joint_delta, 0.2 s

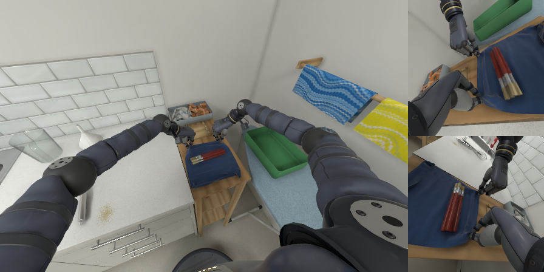R joints 60 48 -67 68 105 -64 -66, 593 -285 944, 0 0 -100, 30 95 0, 0, tips 14 39 125, 17 52 126, 7 45 63, -10 43 56, -22 42 51. L joints 74 0 -92 50 98 -45 -32, 608 -122 944, 0 0 -100, -28 96 0, 0, tips 15 -39 125, 16 -52 126, 6 -45 63, -10 -43 56, -22 -42 51. Torso joints 798. Base. Head -20 46. Camera 126 -28 1511, 66 -24 -72, -34 -94 0

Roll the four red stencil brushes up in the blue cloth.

R499504501505501497497501t504526489i505475488m500500500r500500500l501499500 L503504498512496501510500t503473488i505526488m500501500r500500500l500500500 B500500500
